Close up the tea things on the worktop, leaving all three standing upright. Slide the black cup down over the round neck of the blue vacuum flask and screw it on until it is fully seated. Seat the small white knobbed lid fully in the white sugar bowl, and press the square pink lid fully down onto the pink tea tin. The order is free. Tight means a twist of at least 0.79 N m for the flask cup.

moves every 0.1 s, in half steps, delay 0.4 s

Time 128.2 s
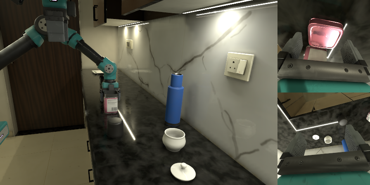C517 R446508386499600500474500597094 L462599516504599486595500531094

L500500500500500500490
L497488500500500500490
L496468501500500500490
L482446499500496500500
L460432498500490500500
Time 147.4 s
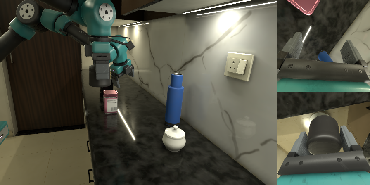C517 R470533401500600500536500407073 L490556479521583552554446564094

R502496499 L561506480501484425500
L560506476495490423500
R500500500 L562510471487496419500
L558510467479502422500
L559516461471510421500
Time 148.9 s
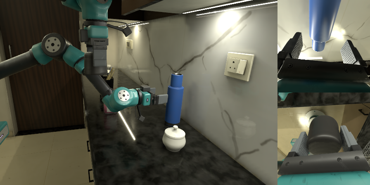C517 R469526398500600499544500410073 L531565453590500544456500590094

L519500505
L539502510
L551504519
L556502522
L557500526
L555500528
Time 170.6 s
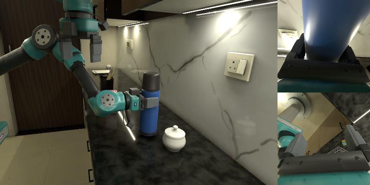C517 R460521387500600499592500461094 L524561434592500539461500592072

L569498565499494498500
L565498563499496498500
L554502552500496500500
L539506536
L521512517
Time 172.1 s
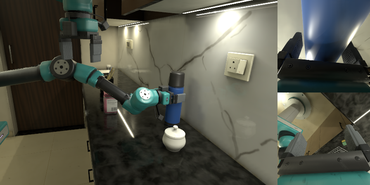C517 R460521387500600499592500461094 L552565462588500547453500588094

L441498470
L426492464
L415482460
L416472459
L423462464
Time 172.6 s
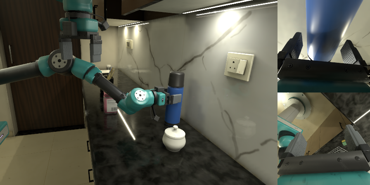C517 R460522387500600499592500461094 L543565458588500547453500588094

L435462470
L451468477
L472482487
L488490494
hold
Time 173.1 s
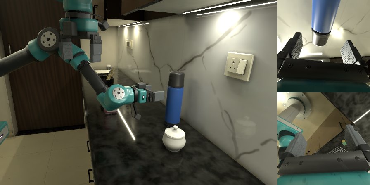C517 R460521386500600499592500461094 L522557447588500547453500588094

hold
hold
hold
hold
hold
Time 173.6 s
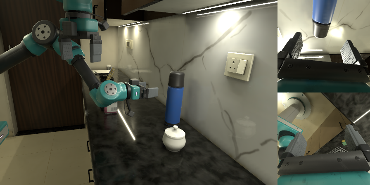C517 R460521387500600499592500461094 L518555446588500547453500588094

hold
hold
hold
hold
hold
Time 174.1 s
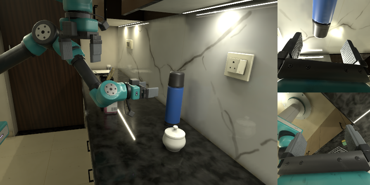C517 R460521387500600499592500461094 L518555446588500547453500588094

done
